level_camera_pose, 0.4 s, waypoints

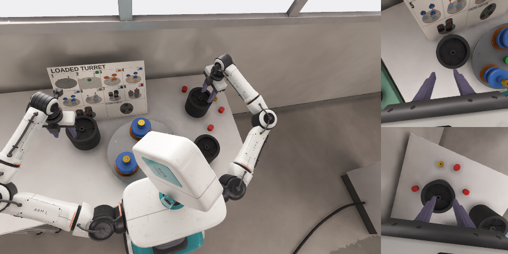R 298 1012 672, 0 100 -1, 47 -1 -88, 54. L -322 992 389, -1 100 0, 100 1 8, 57. Base. Camera 1196, 19 89 42, 98 -20 0
R575753418500600499547499412054 L419748347499600500600501508057 B500500500

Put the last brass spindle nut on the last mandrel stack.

R591761434500600500583500444054
